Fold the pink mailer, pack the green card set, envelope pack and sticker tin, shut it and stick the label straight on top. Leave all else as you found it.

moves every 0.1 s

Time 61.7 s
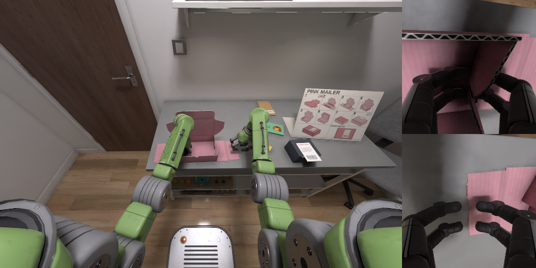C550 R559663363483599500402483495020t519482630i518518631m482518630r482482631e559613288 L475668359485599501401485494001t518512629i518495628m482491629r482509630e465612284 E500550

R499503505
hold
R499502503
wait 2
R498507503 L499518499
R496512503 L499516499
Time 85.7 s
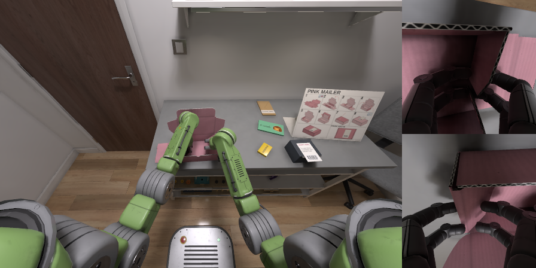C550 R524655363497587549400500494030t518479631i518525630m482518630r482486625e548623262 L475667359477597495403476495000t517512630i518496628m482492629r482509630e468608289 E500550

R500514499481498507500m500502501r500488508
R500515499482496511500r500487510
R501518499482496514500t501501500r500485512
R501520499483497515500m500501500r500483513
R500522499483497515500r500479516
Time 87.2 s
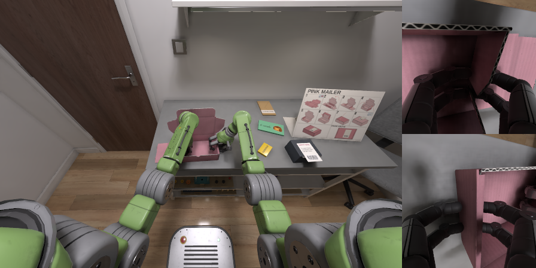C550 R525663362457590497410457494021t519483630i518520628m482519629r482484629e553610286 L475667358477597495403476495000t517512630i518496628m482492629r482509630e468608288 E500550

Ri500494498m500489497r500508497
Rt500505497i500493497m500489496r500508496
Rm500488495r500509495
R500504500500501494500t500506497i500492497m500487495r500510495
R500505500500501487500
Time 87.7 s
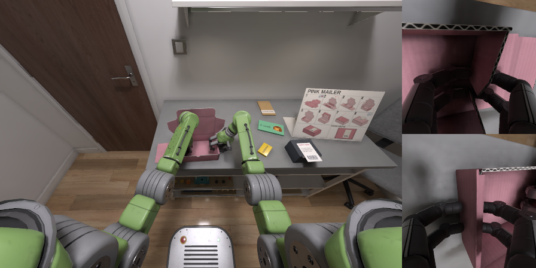C550 R525663362460592498409460494019t519484629i518519628m482519629r482485628e552610286 L475667358477597495403476495000t517512630i518496628m482492629r482509630e468608288 E500550

R500505500501501483500t500507496i500491496m500486494r500511494
R500507500501500483500m500486495
R501508500500500483500t500508496i500491497m500485495r500513493
R501510500500501483500i500490497r500513492
R501510500500501483500i500488495m500483492r500514492
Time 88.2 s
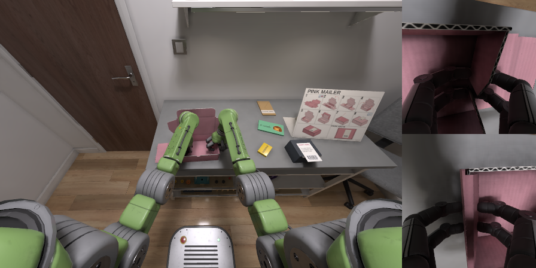C550 R525664362488599500401488493018t519485629i518519628m482519630r482485628e546610287 L475667359477597495403477495000t517512630i518496628m482492629r482509630e468608288 E500550

R501511499500501484500t500508496m500481491
R501510499500501489500
Rt500509495i500487495m500481491r500516491
R501508499499501498500
hold
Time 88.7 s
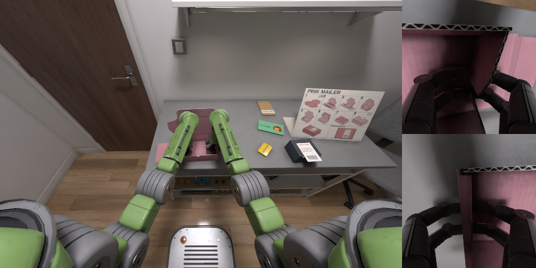C550 R526665362503600501400503494006t519489626i518511625m482511626r482489625e543609287 L475667359477597495403476495000t517512631i518496628m482492629r482509630e468608288 E500550

Rt500506498i500494499m500489496r500513494
Rt500506497i500494498m500488495r500514493
R498507499500500499500t500507497i500493497m500487494r500514492
R498509500500500498500t500507496i500492496m500486493r500515491
R498511500499500497500i500491496m500485492
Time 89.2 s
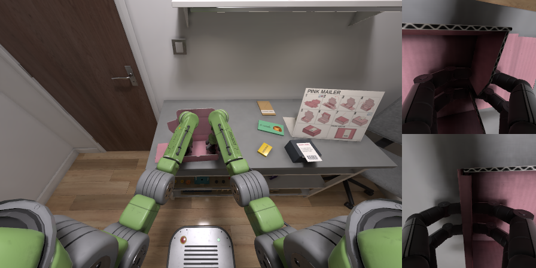C550 R526665362505600501400505493006t519490626i518511625m482511627r482489625e542610287 L475667359477597495403476495000t517512630i518496628m482492629r482509630e468608288 E500550

R499512500499500496500t500508495i500489493m500483489r500515492
R499514500499500496500i500489494
R499515501499501497500
R499515501499501498500
hold
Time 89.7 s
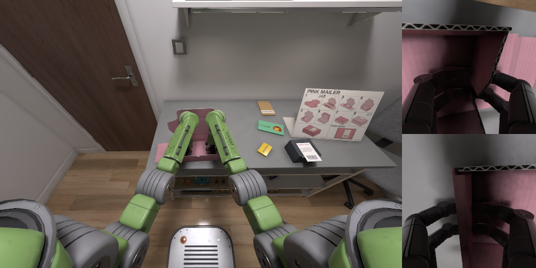C550 R526667363510600502401510493006t519489626i518511624m482511626r482489626e541610289 L475667359477597495403476495000t517512630i518496628m482492629r482509630e468608289 E500550

Rm500484491r500516491
R500507499
hold
hold
hold
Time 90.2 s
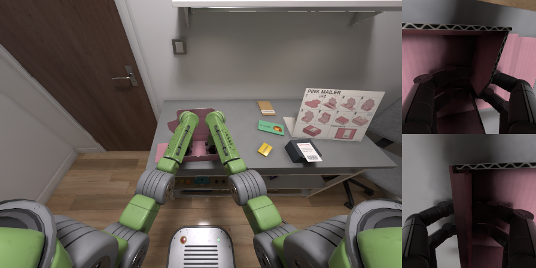C550 R526668362510600501401510493006t519489626i518511625m482511626r482489626e541610288 L475667359477597495403476496000t517512630i518496628m482492629r482509630e468608288 E500550

hold
hold
hold
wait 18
Rt499508497i500489493
hold
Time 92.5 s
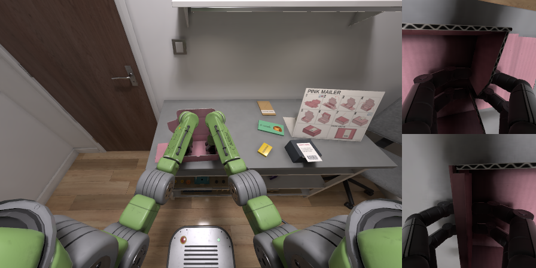C550 R526668362510600501401510493006t519489626i518511625m482511626r482489626e541610288 L475667359477597495403477496000t517512630i518496628m482492629r482509630e468608288 E500550

hold
hold
R499507500505500501500
R499508501510500502500
R499509501513500502500e506524476 Le501502501
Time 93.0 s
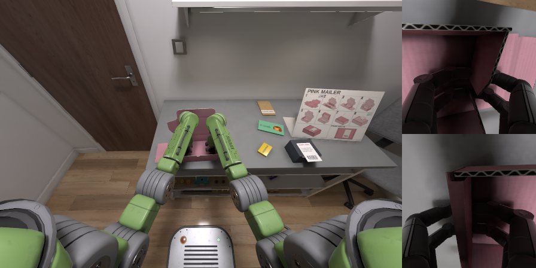C550 R526668363508599510401509494006t518489627i518511624m482511626r482489626e542613285 L475667359477597495403477495000t517512630i518496628m482492629r482509630e468608288 E500550

R499508502514500502500
R499507502515500502500
R499507502516500502500
R499507502517501502500t501509495i500490497
R500507502518501501500
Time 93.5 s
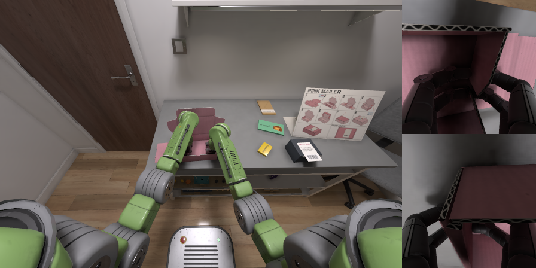C550 R526667364503594535400505495005t518489627i518510622m482510628r482489628e545621272 L475666359477597495403477495000t517512630i518496628m482492629r482509630e468607289 E500550

R500508502518501500500
R500508501518501499500
R500509501518501499500
R500509502516502499500i500491498m500484488r500517487
R500510502511502499500
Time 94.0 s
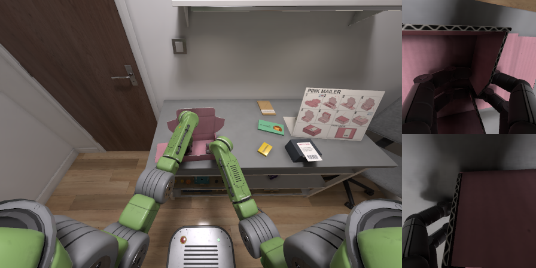C550 R526665365501582557400504496006t519488626i518510622m482510628r482489629e549628259 L475666359477597495403476495000t517512630i518496628m482492629r482509630e468607289 E500550

hold
hold
R500512503506501498500
R500513503508501499500
R500513503508502499500
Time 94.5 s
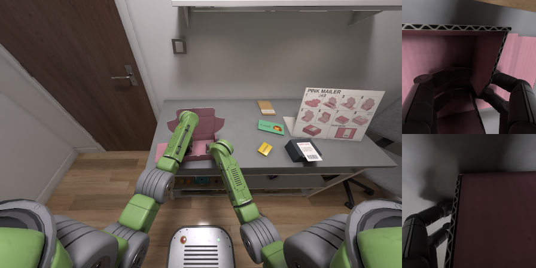C550 R526665365500579561400503496006t519488626i518510621m482510628r482489629e550629256 L475666359477597495403476495000t517512630i518496628m482492629r482509630e468607289 E500550

R500515504508502499500
R500515504509501499500
R500516504509501498500
R500516504509502498500
hold
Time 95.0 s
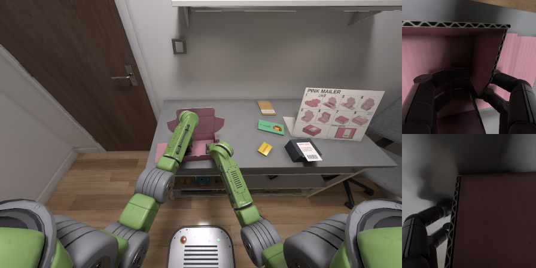C550 R526665365500577564400503496006t519488626i518510621m482510629r482489629e550630254 L474666359476597494403476495000t517512630i518496628m482492629r482509631e468607290 E500550

R500517504
hold
Rt499508497i500494500m500486489r500514488
R500516504507501498500t499506499i500497503m500490492r500511492
Rt500504500i500500504m500492494r500508493
R500515504t500503500i500502505m500495496r500506495
R500514504t500502500i500504505m500496496r500504495
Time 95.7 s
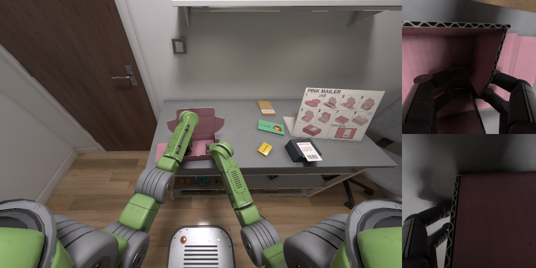C550 R526665366500577564400503496006t518488626i518510621m482510628r482489629e550630254 L475666359476597494403476495000t517512630i518496628m482492629r482509631e468607290 E500550

R500514504506501497500t500501501i500505506m500497497r500503496
R500514504505501497500t500500501m500498498r500503497
Rr500503498
R500514503t500505500i500500505m500494498r500508497
Rm500493498
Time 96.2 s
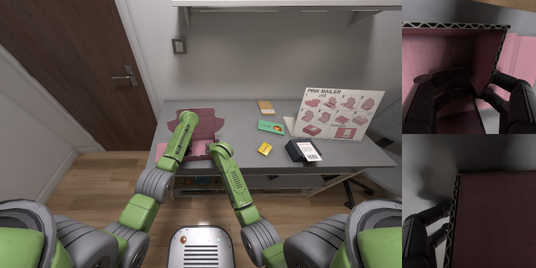C550 R526665366500577564400503496006t518488627i518510622m482510628r482488628e550630254 L475666359476597495403476495000t517512630i518496628m482492629r482509631e468607289 E500550

R500514503t500506500
R500514503504501498500t500504500i500500503m500495498r500505498
R499510502502500498500t500501500i500500501m500498499r500502499
R498506501500499499500t500499500i500501500m500500499r500499500
R497502499499498499500t500498500m500502500r500499500
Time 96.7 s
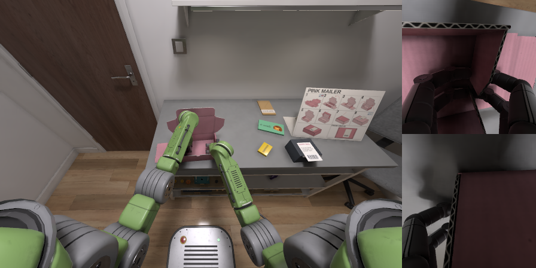C550 R525665365499578563400503495007t518487627i518510622m482510628r482487629e550629254 L475666359476597495403476495000t517512630i518496628m482492629r482509631e468607289 E500550

R497497498499498499500t500500499i500501500m500501500r500501500
R496493499499498499500t500500499i500501500m500501500r500500499
R496489501t500497500i500504500m500504500r500497499
R496486504502499499500t500496500i500505500
R496486505504500497500t500500499i500501500m500501500r500501498
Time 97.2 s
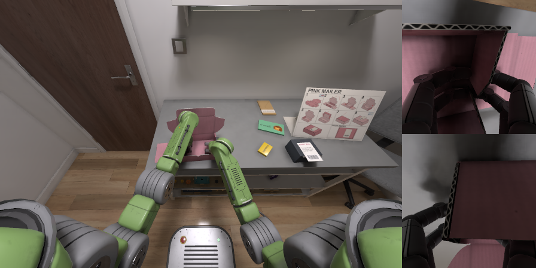C550 R524661365499579562400505493016t518482628i518514622m482514628r482482629e550628255 L475666358477597495403476495000t517512630i518496628m482492629r482509631e468607288 E500550

R497487506506500496500i500498500
R498489507507499495500i500496500r500504498
R498489507509499494500t500502499
R498490506511499494500t500500503i500506508m500500503r500499501
R499492504512498494500t500499503i500503508
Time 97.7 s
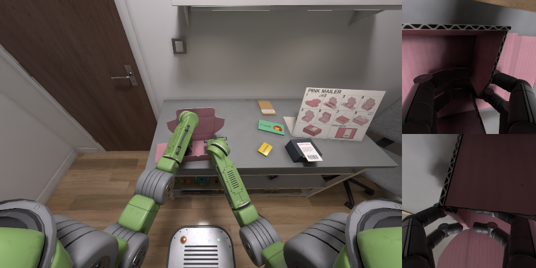C550 R524655368505568573401515493015t518483629i518514627m482514630r482482629e549629254 L475666358477597495403476495000t517512630i518496628m482492629r482509631e468607288 E500550

R500495503513497494500i500501506m500499502r500498502
R501497503514497493500t500501501i500500502m500500501r500499501
R501498502513498494500t500507498i500494497m500492496r500508497
R501498502509499496500t500503500i500498500m500498500r500502500
R501500501t500504501i500496501m500496501r500504501
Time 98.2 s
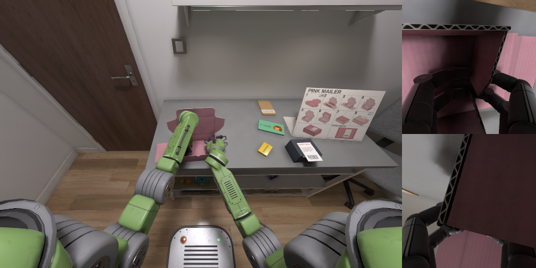C550 R525653370508553585404525493010t518486630i518512630m482510630r482485630e552632248 L475666358477597495403476495000t517512630i518496628m482492629r482509631e468607288 E500550

Rt500498501i500501502m500497502r500503502
Rm500495500r500504500
Rm500496500r500505500
Rr500505500
Rr500505500
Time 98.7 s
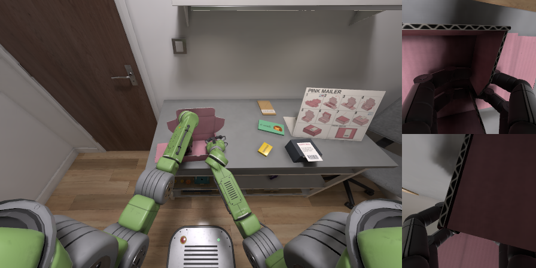C550 R525653370508553585404526494012t518485631i518513631m482505631r482491631e552632248 L475666358477597495403476495000t517512630i518496628m482492629r482509631e468607288 E500550

Rr500505500
Rt500505498i500494497m500494496r500505497
Rt500512494i500484491m500484489r500514490
Rt500516490i500476483m500477481r500522482
R501500500500499502500t500515490i500475481m500476480r500523481
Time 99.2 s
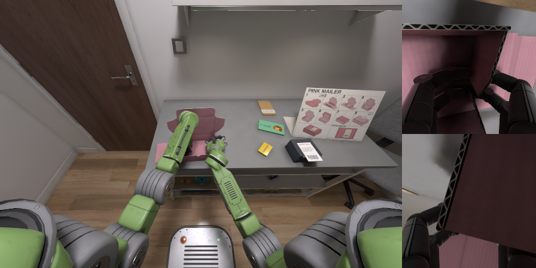C550 R525653370508553585403525493007t518489629i518511631m482504630r482493630e552632248 L475666358477597495403476495000t517512630i518496628m482492629r482509631e468607288 E500550

R501500500500499504500t500516490i500474481m500475480r500524481
R501500500500500506500m500476481
R501500500500500506500
R501500501500500506500i500474480
R501500501501500505500
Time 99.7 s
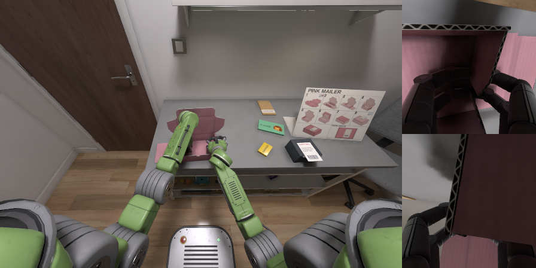C550 R525653370502553585401514493005t518490630i518511631m482503630r482493630e553632246 L475666358477597495403476495000t517512630i518496628m482493629r482509631e468607288 E500550

R501500500501500505500
R501500500500500505500
R500500501500500504500
hold
hold
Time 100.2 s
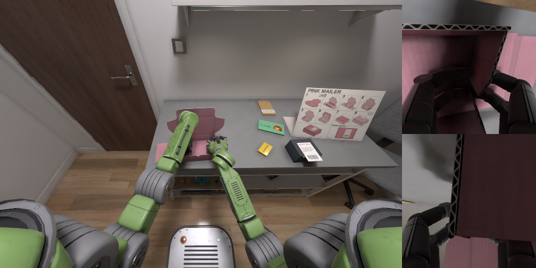C550 R525653370498552585401508493005t518490629i518511631m482503630r482493630e553632245 L475666358477597495403476495000t517512630i518496628m482493629r482509631e468607288 E500550

R500502501498500499500
R500505501495500499500
R500507501494500500500
R500509501494500500500
R500512501494500500500
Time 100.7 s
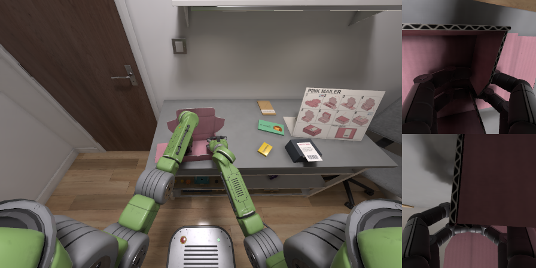C550 R525653370498558581401507492005t518490629i518511631m482503630r482493630e552632248 L475666359477597495403476495000t517512630i518496628m482492629r482509631e468607289 E500550

R500514500493501499500
R500516500493501499500
R500517500493500499500
hold
hold
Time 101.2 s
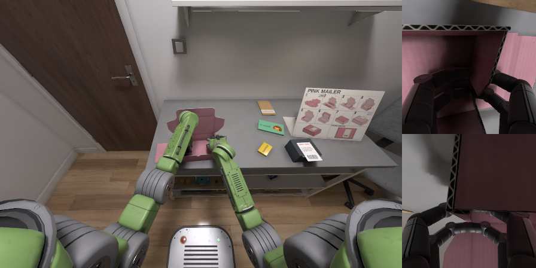C550 R525654371498564577400506492005t518489630i518510630m482503629r482493629e551630252 L475666359477597495403476495000t517512630i518496628m482492629r482509631e468607289 E500550

hold
hold
hold
hold
hold
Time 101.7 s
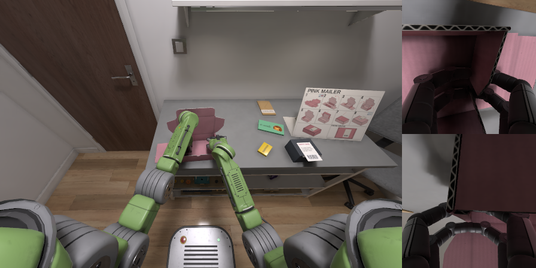C550 R525654371498564577400506492005t518489629i518510630m482503629r482493629e551630252 L475666359477597495403476495000t517512630i518496628m482492629r482509631e468607289 E500550

hold
hold
hold
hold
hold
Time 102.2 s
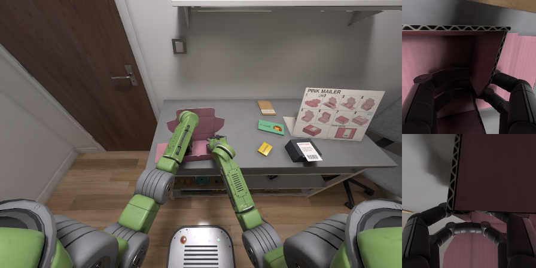C550 R525654371498564577400506492005t518489629i518510630m482503629r482493629e551630252 L475666359477597495403476495000t517512630i518496628m482492629r482509631e468607289 E500550

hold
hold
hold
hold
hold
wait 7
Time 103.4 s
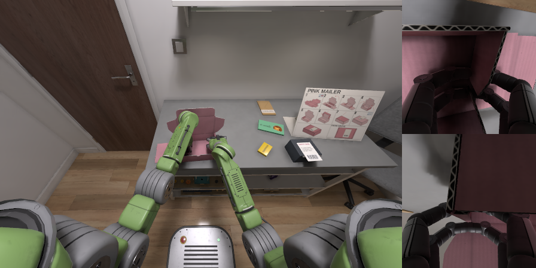C550 R525654371498564577401506492005t518489629i518510630m482503629r482493629e551630252 L475666359477597495403476495000t517512630i518496628m482492629r482509631e468607289 E500550

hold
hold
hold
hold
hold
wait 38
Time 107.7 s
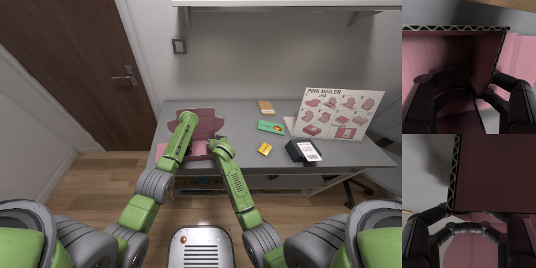C550 R525654371498564577400506492005t518489629i518510630m482503629r482493629e551630252 L475666359477597495403476495000t517512630i518496628m482492629r482509631e468607289 E500550

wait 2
R501518500
R501520501497500500500
R501522500
R501524500
R501525499497501500500
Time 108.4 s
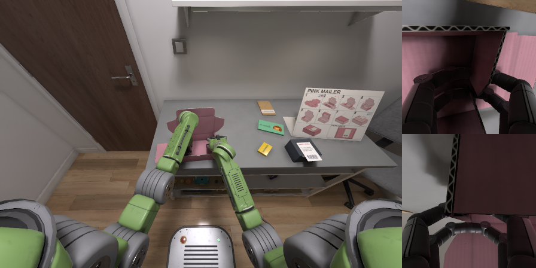C550 R525654371497563578400505492004t518489629i518510630m482503629r482493629e551630252 L475666359477597495403476495000t517512630i518496628m482492629r482509631e468607289 E500550

R501526500
R501527500
Ri500476482m500476482r500524483
hold
hold
R501526499493500498500t500513492i500479486m500479486r500521487
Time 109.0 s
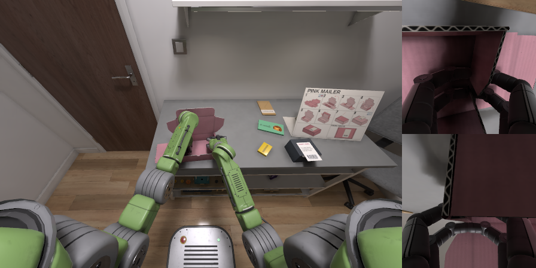C550 R525654372497563578400504493004t518489629i518510630m482503629r482493629e551631252 L475666359477597495403476495000t517512630i518496628m482492629r482509631e468607290 E500550

R501524499491500497500t500512493i500482488m500482488r500518489
R501524498489501497500t501510494i500484489m500483490r500517491
R501522498489501497500i500485489m500485491r500516492
R502522498489501497500t500509495i500486490m500486493r500515493
R502521497489501497500i500487491r500514494
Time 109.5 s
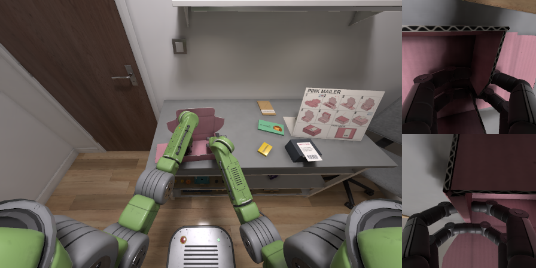C550 R525654371500571570400507493005t518489630i518509631m482503627r482492628e550628257 L475666359477597495403476495000t517512630i518496628m482492629r482509631e468607289 E500550

R502520497489501497500m500487494
R502519497489500498500t500508495m500488495
R502519497492500498500t501508494i500488491r500513495
Ri500488492
hold
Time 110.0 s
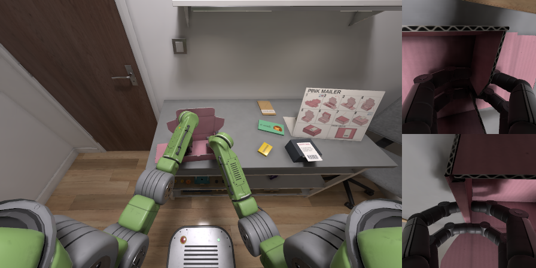C550 R525654371501576565401508492005t519488631i518509631m482502627r482492627e549627260 L475666359477597495403476495000t517512630i518496628m482492629r482509631e468607289 E500550

Rt500509494
R502519497t500507496i500491494m500491497r500511497
R502517497t500502498i500497498m500497499r500504499
R501515498496500500500t500499500i500501500m500500501r500500501
R501512498497500500500t500499500i500501500m500501500r500499500
R501509498498500501500t500498500i500502500m500502501r500498501
R501507499t500498499i500503500m500503501r500498501
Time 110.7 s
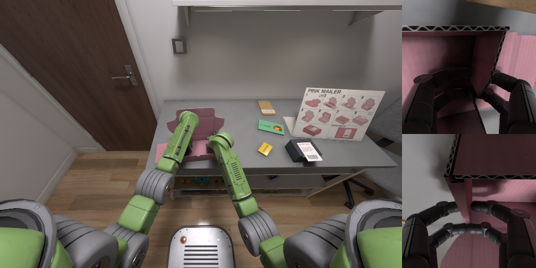C550 R525654370500576564401506492010t519485632i518511631m482503626r482490627e549626260 L475666358477597495403476495000t517512630i518496628m482492629r482509631e468607288 E500550

R501504499499500501500t500495499i500506500m500509502r500494502
R500501500500500501500t500494499i500507499m500516503r500489503
R500499501t500497500m500518504r500486505
Ri500503500m500510503r500492503
Rm500502501r500500501
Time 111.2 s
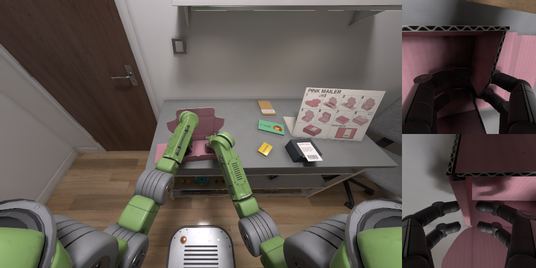C550 R525654370499576564400505492022t519481631i518518630m482521630r482478631e549626259 L475666358477597495403476495000t517512630i518496628m482493629r482510631e468607288 E500550

hold
Rm500498500
hold
hold
R500502501
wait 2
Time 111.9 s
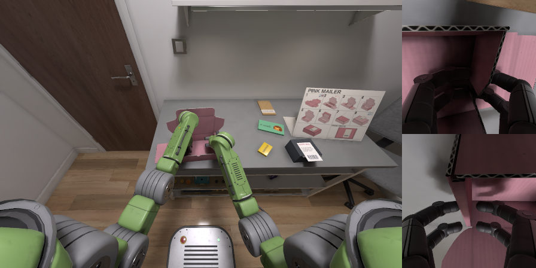C550 R525654370499576564400505492022t519481631i518518631m482519630r482481630e549626259 L475666358477597495403476495000t517512630i518496628m482493629r482510631e468607288 E500550

hold
R499487499495500503500 L499509499499500500500t501491495i500511493m500512493r500485492
R498475496489500504500t500503499i500497500m500497500r500503500 L499508499501500499500t500499500i500501500m500501500r500499500
R492476495484501503500t500502499i500497499m500497499r500503499 L498506499502500498500t500501500i500499500m500499500r500501500
R485488493480501501500t500507496i500489494m500489495r500511495 L498504499502499498500t500502500m500498500r500501500
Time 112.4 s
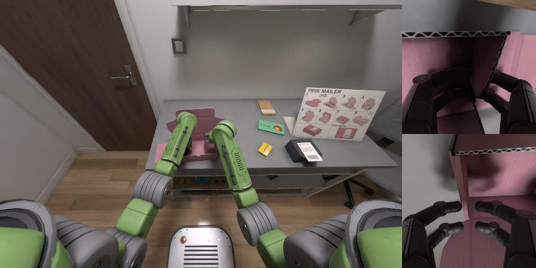C550 R523647367496586551400500493017t519483630i518516630m482516630r482484630e547621264 L474667358480598498402480494002t518513631i518495628m482492629r482511631e467608285 E500550

R480496492479500499500t500503500i500498500m500498500r500502500 L498502499503499497500t500502499i500498500m500497500r500501500
R479499492479499498500t500504498i500493497m500493497r500507497 L497499499503499497500t500503500i500497500m500496501r500502500
R478500491479500499500t500499502i500503503m500503503r500497503 L493498498502500494500t500508500i500486501m500489501r500509499
R478500491479500499500i500503502m500503502 L489498499500500491500i500485502m500490502r500508500
R479503491480500499500 L487498499499500489500t501503500i500489502r500506500
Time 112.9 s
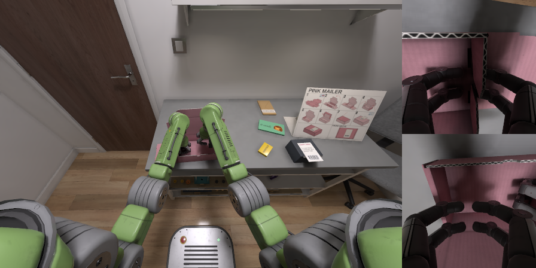C550 R512647362499599517400500492011t519486630i518513630m482513630r482486630e540607280 L472666357491600500401491493023t518521631i518483630m482482630r482518631e463610281 E500550

R481508492481500499500 L487495499498500490500t501499500
R487519494486500499500 L492480499498500494500
R493529496 L497464500499500497500t500497500i500502500m500502500r500499500
R497537497498500500500 L496458499m500502500
R500539497 L489463497
